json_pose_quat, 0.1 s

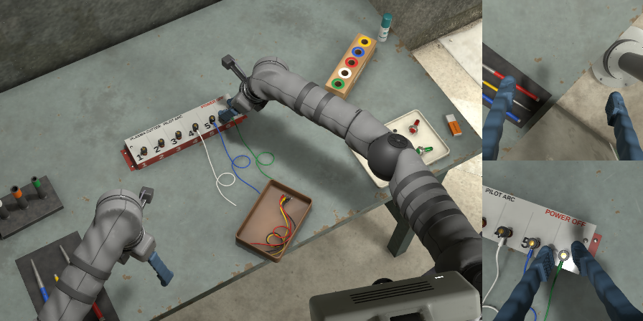R 801 -118 61, 39 23 -89, 52 -86 0, 25. L 471 255 189, 2 -3 -100, -84 -55 0, 124. Camera -113 305 1624, 43 -21 -88, -45 -89 0
{"right": {"position": [0.801, -0.118, 0.061], "rotation": [0.062, -0.936, -0.261, -0.226], "gripper": 0.025}, "left": {"position": [0.471, 0.255, 0.189], "rotation": [0.007, 0.879, -0.477, 0.016], "gripper": 0.124}}

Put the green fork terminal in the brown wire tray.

{"right": {"position": [0.789, -0.119, 0.059], "rotation": [0.022, -0.973, -0.096, -0.207]}, "left": {"position": [0.472, 0.255, 0.189]}}
